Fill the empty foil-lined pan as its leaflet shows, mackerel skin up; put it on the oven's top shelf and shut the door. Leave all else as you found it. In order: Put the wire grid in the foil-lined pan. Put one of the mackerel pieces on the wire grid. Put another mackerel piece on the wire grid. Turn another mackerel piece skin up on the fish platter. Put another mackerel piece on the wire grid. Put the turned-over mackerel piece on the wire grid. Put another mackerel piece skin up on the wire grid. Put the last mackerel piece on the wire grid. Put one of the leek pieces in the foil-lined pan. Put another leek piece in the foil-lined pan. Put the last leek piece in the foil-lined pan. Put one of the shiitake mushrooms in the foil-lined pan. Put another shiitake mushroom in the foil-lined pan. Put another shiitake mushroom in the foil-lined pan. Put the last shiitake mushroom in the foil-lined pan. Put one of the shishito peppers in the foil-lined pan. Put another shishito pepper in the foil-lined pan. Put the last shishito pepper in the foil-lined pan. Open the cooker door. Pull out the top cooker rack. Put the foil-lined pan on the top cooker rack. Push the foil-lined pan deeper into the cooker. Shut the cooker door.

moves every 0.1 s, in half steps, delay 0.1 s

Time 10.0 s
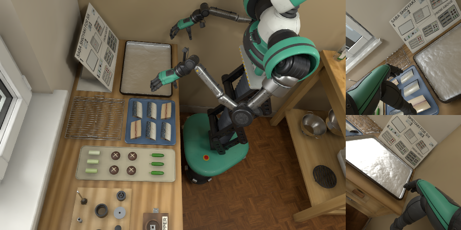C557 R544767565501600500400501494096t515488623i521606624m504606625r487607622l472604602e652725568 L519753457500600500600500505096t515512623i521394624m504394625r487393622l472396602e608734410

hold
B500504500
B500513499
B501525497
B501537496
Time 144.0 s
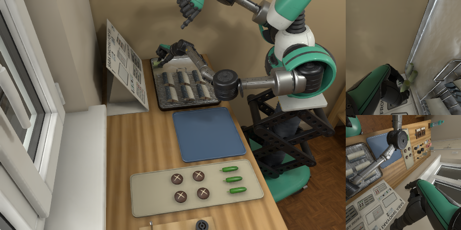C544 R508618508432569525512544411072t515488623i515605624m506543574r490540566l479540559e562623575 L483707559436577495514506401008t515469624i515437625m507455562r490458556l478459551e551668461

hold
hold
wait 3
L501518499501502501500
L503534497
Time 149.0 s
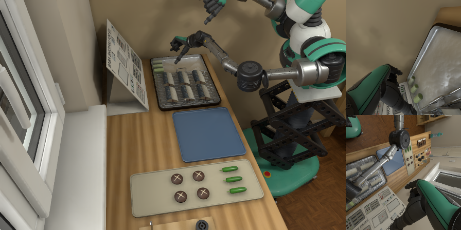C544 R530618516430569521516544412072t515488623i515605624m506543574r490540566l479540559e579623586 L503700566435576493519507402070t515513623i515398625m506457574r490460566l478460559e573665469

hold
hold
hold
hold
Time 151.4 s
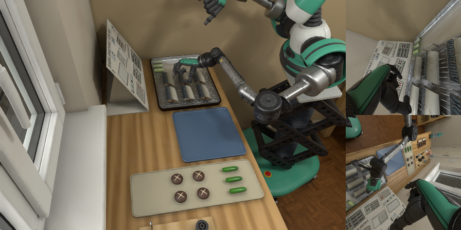C544 R529618516431569521517544412072t515488623i515605624m506543574r490540566l479540559e580623586 L509702515452585477574524437030t515484610i515422612m506456573r490460565l479460558e585673435

L510502401512464495500i500498498e533498451
L512502403512464495500r500500501l500500501e536500454
L512502403513464494500e537498455
L510500401513464496500e537496458
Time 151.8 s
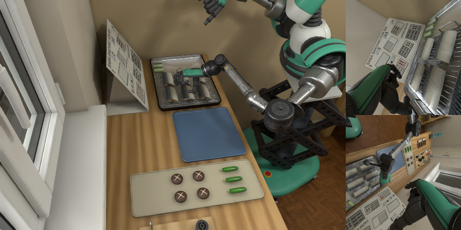C544 R529618516431569521517544412072t515488623i515605624m506543574r490540566l479540559e580623586 L511702495461588474588527460034t516487610i515420610m506456574r490460566l479461560e593674424

L510502401512464495500e539494459
L510502401513464496500e539492462
L512502403514464495500
L512502403514464495500
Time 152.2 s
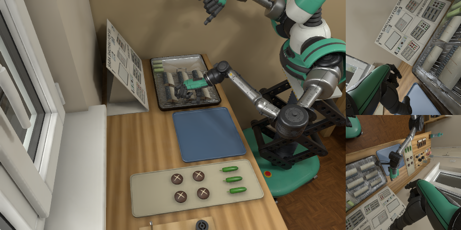C544 R530618516431569521517544412072t515488623i515605624m506543574r490540566l479540559e580623586 L514703475470592474595527486034t516487610i515420610m506456574r490460566l479461560e601672415

L510500401512464495500
L510502401512464495500
L510500401513464496500
L512502403514464495500
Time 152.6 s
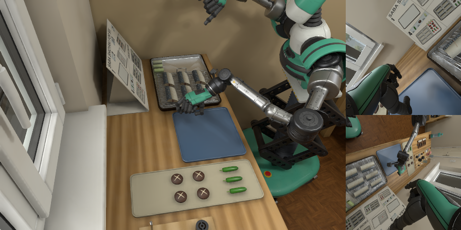C544 R530618516431569521517544412072t515488623i515605624m506543574r490540566l479540559e580623586 L516703457478595476596525510034t516487610i515420610m506456574r490460566l479461560e609671409

L512500400514464495500e534478478
L512502400513464496500
L512500400513464496500
L513502402513464496500
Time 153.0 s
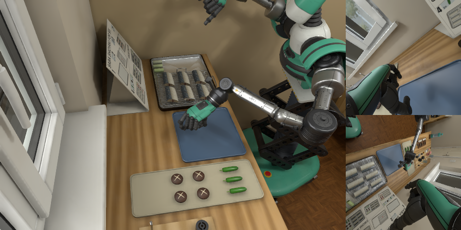C544 R530618516431569521517544412072t515488623i515605624m506543574r490540566l479540559e580623586 L518704437486597481591520536034t516487610i515420610m506456574r490460566l479461560e617667404

L512500400512464495500
L512500400513464496500
L512500400514464495500
L512502403513464496500
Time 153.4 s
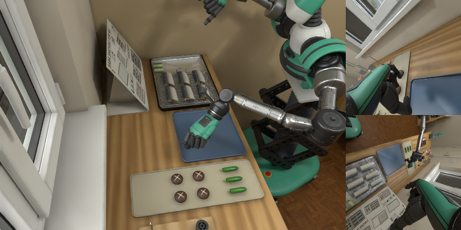C544 R530618516431569521517544412072t515488623i515605624m506543574r490540566l479540559e580623586 L521705417493599488580512559034t516487610i515420610m506456574r490460566l479461560e622664401

L511502411512468495500
L511502420510472496500
L509500438507478499500
L508500461504486499500
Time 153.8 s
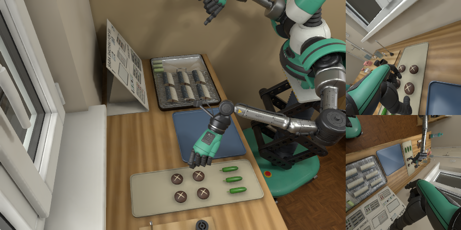C544 R529618516431569521517544412072t515488623i515605624m506543574r490540566l479540559e580623586 L523705397499600497562503578034t516487610i515420610m506456574r490460566l479461560e624663400

L504498483
L500498494500498500500
hold
hold
hold
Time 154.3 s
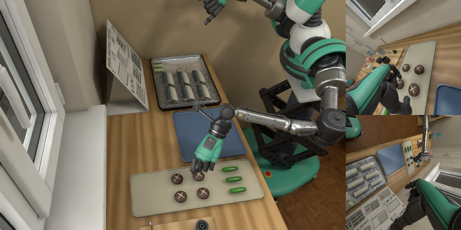C544 R529618516431569521517544412072t515488623i515605624m506543574r490540566l479540559e580623586 L524705394499600499559502581034t516487610i515420610m506456574r490460566l479461560e624663400

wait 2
L501504501
L497526503
L493550501500502500500e494506503
L493564501e494508503
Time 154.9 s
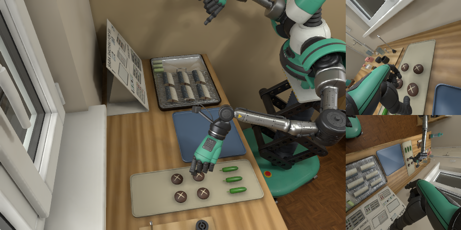C544 R530618516431569521517544412072t515488623i515605624m506543574r490540566l479540559e580623586 L524709394499600499559502581034t516487610i515420610m506456574r490460566l479461560e624664400

L494562500
L499554501
L500538500
L501520501
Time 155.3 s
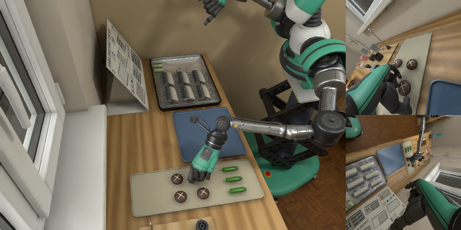C544 R529618516431569521517544412072t515488623i515605624m506543574r490540566l479540559e580623586 L522720394499600499560502580034t516487610i515420610m506456574r490460566l479461560e623666401

hold
hold
Lt500501500
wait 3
Lt501495498i501505498
Lt502489498i502510498
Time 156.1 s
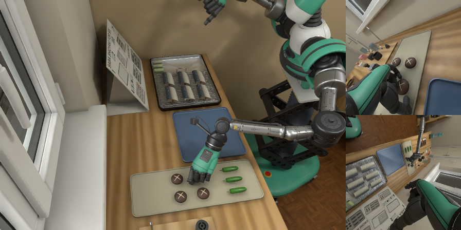C544 R530618516431569521517544412072t515488623i515605624m506543574r490540566l479540559e580623586 L522722395499600499560502580033t515486609i515420610m506456574r490460566l479461560e623667401

Lt500498500i500501500
Lt500497498i500502498m500500498r500499498l500499498
Lt500496498i500504497m500500497r500500497l501500497
Lm500500497r500500497l501500497
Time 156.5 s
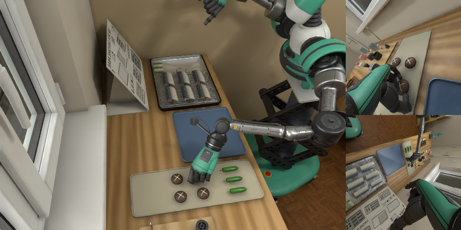C544 R530618516431569521517544412072t515488623i515605624m506543574r490540566l479540559e580623586 L522722395499600499560502580026t516481608i516424609m506456574r490460566l479461559e623667401

L501486499t501495499i501505499m500500497r500500497l501499497
L500458500m500500497r500500497l501500497
L498430510500502500500m500500497r500500497l500500498
L494416535500508500500t500495499m500500497r500500497l500500498
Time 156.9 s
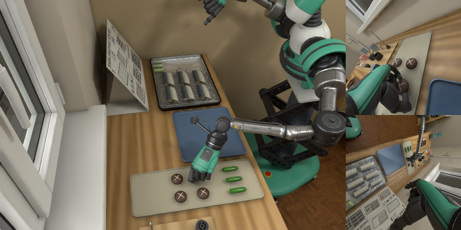C544 R529618516431569521517544412072t515488623i515605624m506543574r490540566l479540559e580623586 L523721394499600499560502580024t516480606i517426607m506456570r490460562l479460556e623666401

L491428565500516503500m500500497r500499497l500500498
L487456593500522503500t500495499i501506499m500500497l500499498
L485484608500528503500
L483496612500528503500m500499498r500499498l500499499
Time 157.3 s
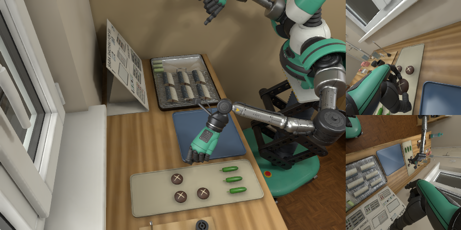C544 R530618516431569521517544412072t515488623i515605624m506543574r490540566l479540559e580623586 L521706403497600498565503576023t516479606i517426608m506456566r490460558l479460553e622664401

L483498612500528503500e474510513
L485498614500528503500e468508515
L483498615501528504500m500500499r499499499l500499499e464510520
L483500615501528504500
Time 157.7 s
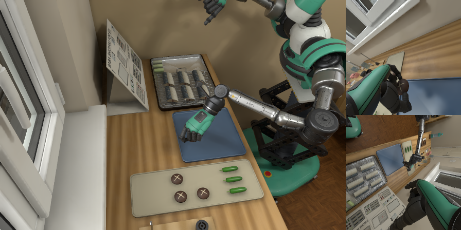C544 R530618516431569521517544412072t515488623i515605624m506543574r490540566l479540559e580623586 L518705429495600498580505559024t516479607i517426608m506455564r490459557l478459552e616666404

L485500614500528503500
L485500614500528503500
L485498614500528506500
L485498614500528506500
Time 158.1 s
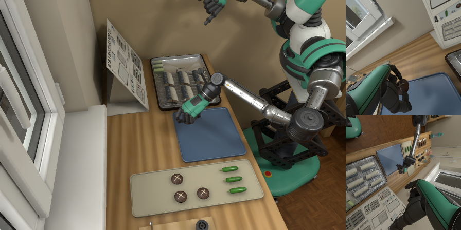C544 R530618516431569521517544412072t515488623i515605624m506543574r490540566l479540559e580623586 L515705449493600499589507545024t516479607i517426608m506455563r489458556l478458551e607670409

L485500614501528504500e454510542
L483500612500528503500e454508545
L483498612500528503500e454508547
L485500614500528506500e455512552
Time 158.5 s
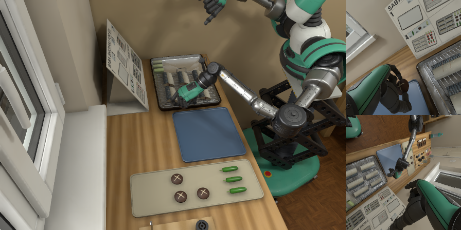C544 R530618516431569521517544412072t515488623i515605624m506543574r490540566l479540559e580623586 L511704475490599501597510524024t516479607i517426608m506455563r489458556l478458551e598673418

L485500614500528506500e458510555
L485498611501528504500e459506559
L485496611501528504500e462504562
L486500613501528504500e462504565
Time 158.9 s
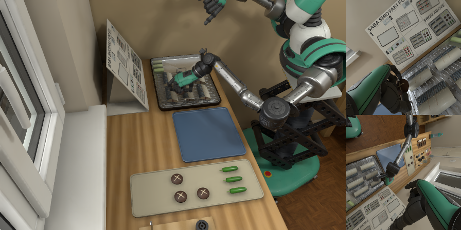C544 R529618516431569521517544412072t515488623i515605624m506543574r490540566l479540559e580623586 L508705496488599503599512507024t516479607i517426608m506455563r489458556l478458551e589675429

L485500614500528506500e464502568
L483500612500528506500e467500571
L483498612500528506500e471496575
L486498613501528504500e475496577
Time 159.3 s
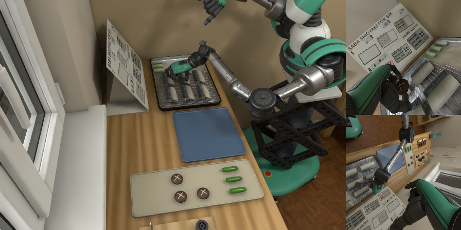C544 R529618516431569521517544412072t515488623i515605624m506543574r490540566l479540559e580623586 L504705522486599505598515484024t516479607i517426608m506455563r489458556l478458551e581675443

L485498614501528504500e479492581
L483498612501528504500
L483498612500528506500
L485498611500526506500
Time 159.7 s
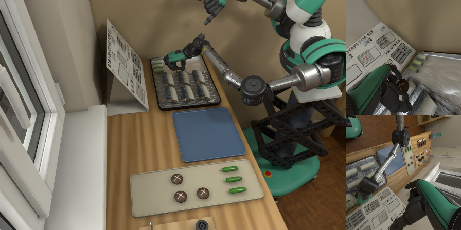C544 R530618516431569522517544412072t515488623i515605624m506543574r490540566l479540559e580623586 L501704545485599508592517465024t516479607i517426608m506455563r489458556l478458551e577673460

L485500611501526504500e496474596
L483500612501528504500e502456601
L486510597503524506500e505454595
L488530567503516506500e514474574
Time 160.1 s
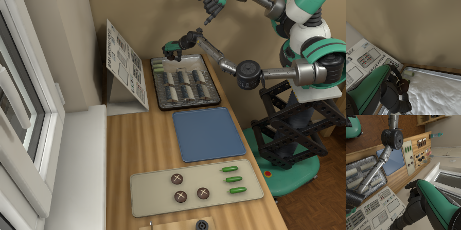C544 R529618516431569522517544412072t515488623i515605624m506543574r490540566l479540559e580623586 L498705568485598510583518448024t516479607i517426608m506455563r489458556l478458551e576667481

L491538535501508504500e513498547
L495526513
hold
hold
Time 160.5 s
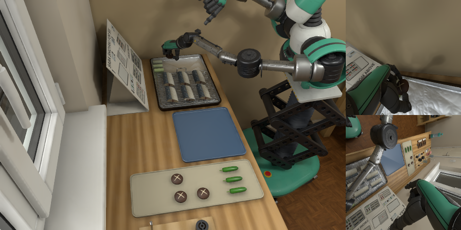C544 R530618516431569521517544412072t515488623i515605624m506543574r490540566l479540559e580623586 L497710578483598512578520441024t516479607i517426608m506455563r489458556l478458551e578665493

hold
hold
hold
hold
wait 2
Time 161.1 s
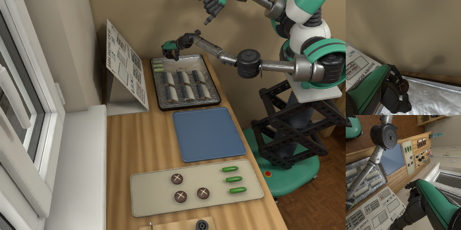C544 R529618516431569521517544412072t515488623i515605624m506543574r490540566l479540559e580623586 L496711578483598512578521442024t516479607i517426608m506455563r489458556l478458551e578665492

L499518499500502500500
L496536496
L497540494
L499532496
L499526499
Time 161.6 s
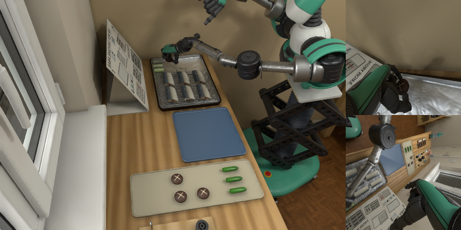C544 R529618516431569521517544412072t515488623i515605624m506543574r490540566l479540559e580623586 L496716577484598513578521441024t516479607i517426608m506455563r489458556l478458551e579668493

L500524500t501496499i500504498r500499500
L501516501t500499500i500502500
Lt500501500i500499500r500501500
Li500499500r500501500
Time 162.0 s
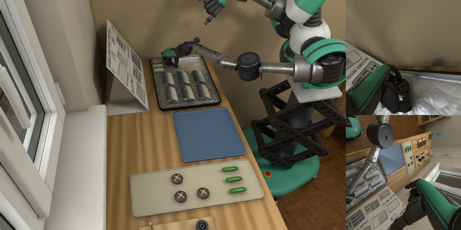C544 R530618516431569521517544412072t515488623i515605624m506543574r490540566l479540559e580623586 L496721577483598513578521441024t517480607i517426608m506455563r490457556l478458551e580670494

Lt498502500i500498500
Lt499502500i500498500
Lt499504501i500496501
Lt500503501m500501503r500501502l500501502
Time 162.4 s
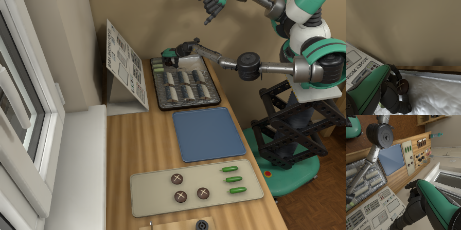C544 R530618516431569521517544412072t515488623i515605624m506543574r490540566l479540559e580623586 L496721577483598513578521441027t515482607i517424608m506455563r490458556l478458551e580670494

Li499498500m500501505r500500503l501502504
Lt500502501r500500503
L501496499r500500502
L500470500
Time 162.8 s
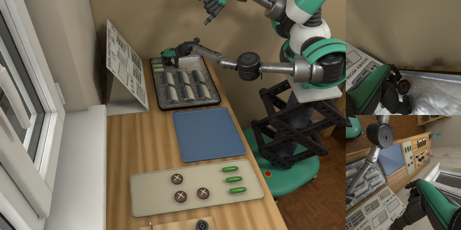C544 R530618516431569521517544412072t515488623i515605624m506543574r490540566l479540559e580623586 L496721577483598513578521441031t515484608i516421609m506456567r490459559l478460554e580670494

L500440497t500503502i500499502m500500502r500500502l500500501
L502416479501496499500t500502501m500500504r500501503l500500502e479460457
L502416452501490499500t500501501m500500505r500501504l501501503e475456428
L502442419500482497500m500500504r500501503e476468405
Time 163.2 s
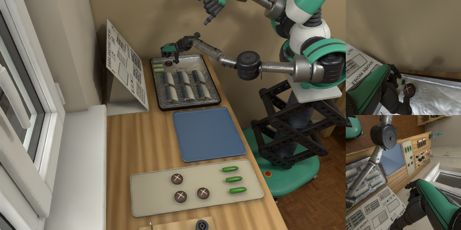C544 R529618516431569521517544412072t515488623i515605624m506543574r490540566l479540559e580623586 L496711576483598513579521442034t515487609i516420610m506456570r490459562l478460556e578665490

L505476395500476494500r500500502l500500502e482486394
L505498384500472494500r500500502e491496392
L504500383500470494500m500500501l500500501e500498400
L507502383500470494500e507500407
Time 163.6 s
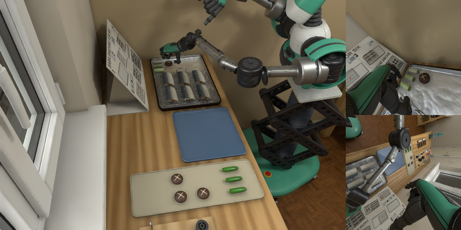C544 R529618516431569521517544412072t515488623i515605624m506543574r490540566l479540559e580623586 L497704557483598511587520455034t515487610i516419610m506457574r490460565l478461559e574661469

L507502383500472494500e514498409
L507502383500472494500
L504502383500472494500
L504502383500472494500
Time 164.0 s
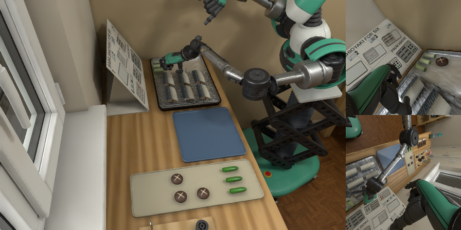C544 R530618516431569521517544412072t515488623i515605624m506543574r490540566l479540559e580623586 L498704533484598508595518473034t515487610i516419610m506457574r490460566l478461559e576661451

L506502381500472494500e527496429
L506502381500470494500e529492433
L506502381500470494500e531492439
L505502384500472494500
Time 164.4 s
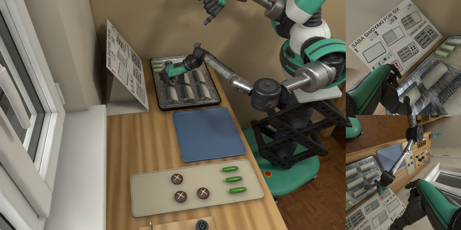C544 R529618516431569521517544412072t515488623i515605624m506543574r490540566l479540559e580623586 L499704509486599506599515493034t515487610i516419610m506457574r490460566l478461559e582661436

L505502384499472496500
L505502384499472496500
L504502383500472494500e536494454
L505500384500472494500e536490456
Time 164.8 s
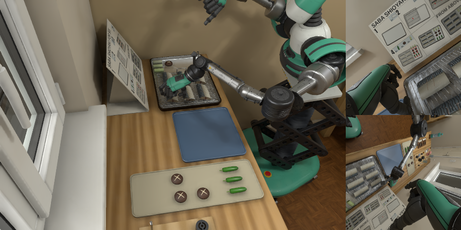C544 R530618516431569521517544412072t515488623i515605624m506543574r490540566l479540559e580623586 L500705485487599503598512513034t515487610i516419610m506457574r490460566l478461559e589661424

L505500384499472496500e534492461
L505500384499472496500e531496466
L504500383500472494500e534496469
L505500384502472496500e534498472
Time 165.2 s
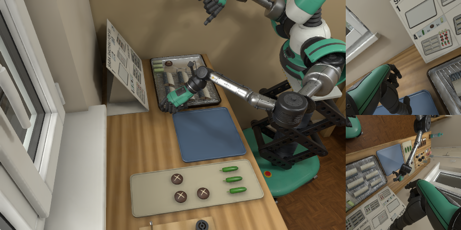C544 R530618516431569521517544412072t515488623i515605624m506543574r490540566l479540559e580623586 L500705462490600501594509532034t515487610i516419610m506457574r490460566l478461559e597659416

L505500384500472497500e529494476
L505502384499470496500
L505500384499470496500
L505500384499472496500
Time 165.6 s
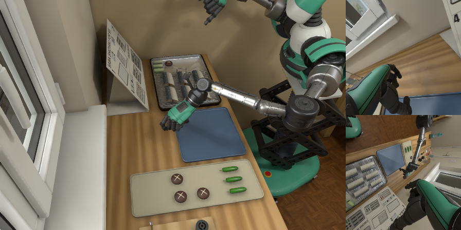C544 R530618516431569521517544412072t515488623i515605624m506543574r490540566l479540559e580623586 L501705438493600500586506551034t515487610i516419610m506457574r490460566l478461559e603658411

L505500384500472497500
L505500384500472497500
L505500384500472497500e504492496
L507500391499474496500
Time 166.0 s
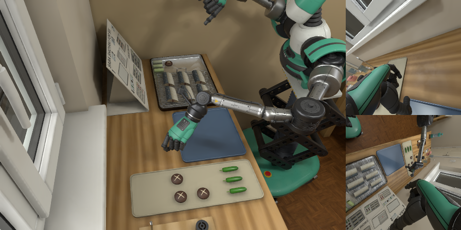C544 R530618516431569521517544412072t515488623i515605624m506543574r490540566l479540559e580623586 L502705417495600499576504565034t515487610i516419610m506457574r490460566l478461559e606659408

L505500401500476497500
L505500428500482497500
L502500455499488499500
L501498480
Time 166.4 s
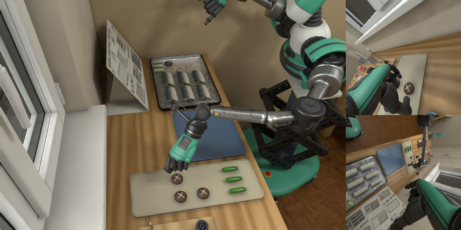C544 R530618516431569521517544412072t515488623i515605624m506543574r490540566l479540559e580623586 L503706396498600500563501577034t515487610i516419610m506457574r490460566l478461559e606658409

hold
hold
L500498500
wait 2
L500504500
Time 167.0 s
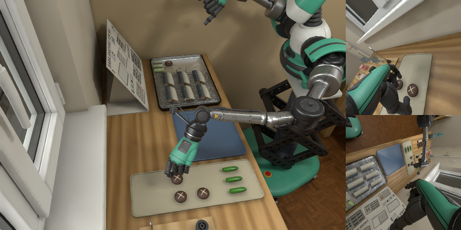C544 R530618516431569521517544412072t515488623i515605624m506543574r490540566l479540559e580623586 L503706392499600499561502580034t515487610i516419610m506457574r490460566l478461559e605658409

L499524499
L499548496
L499562496
L497562497
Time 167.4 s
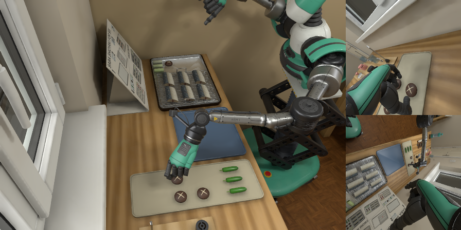C544 R530618516431569521517544412072t515488623i515605624m506543574r490540566l479540559e580623586 L503710391499600499561502580034t515487610i516419610m506457574r490460566l478461559e605659409

L499552499
L500536500
L501518499
hold
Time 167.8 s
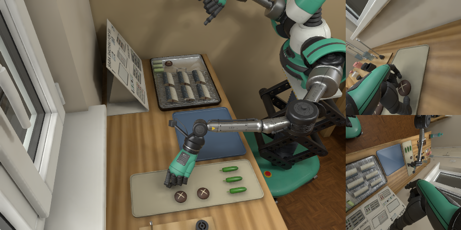C544 R529618516431569521517544412072t515488623i515605624m506543574r490540566l479540559e580623586 L503721391499600499561501580034t515487610i516419610m506457574r490460566l478461559e604663411

hold
Lt500497497i500503497
L500500500t501492497i501508497
Lt501490498i501508499
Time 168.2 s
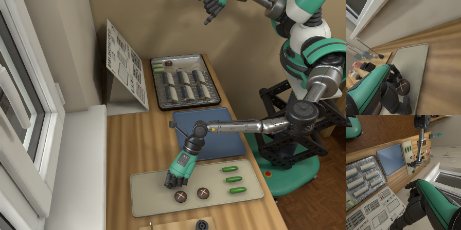C544 R530618516431569521517544412072t515488623i515605624m506543574r490540566l479540559e580623586 L503722391499600499561501580031t515485608i516422609m506457574r490460566l478461559e604663411

Lt500497499i500502499m500500499r500500499
L501498501t500496498i500503498m500500497r500500497l501499498
Li501505497
L500494500t501495499m500500497r500500497l501500497
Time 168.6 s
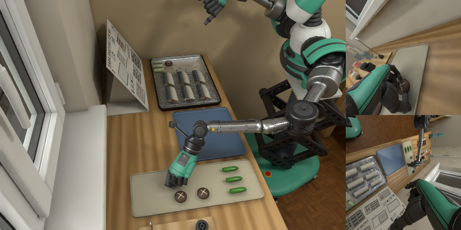C544 R530618516431569521517544412072t515488623i515605624m506543574r490540566l479540559e580623586 L503722391499600499561502580024t516480606i516426607m506456572r490460564l479460558e604663411

L500470500t501497500i501504500m500500497r500500497l500500498
L500440506t501496500m500500497l500500498e505474493
L502420528500504500500t500495499i500506499m500500497r500500497l500500498
L502420555499512501500t500494498i500506498m500500497l500499498
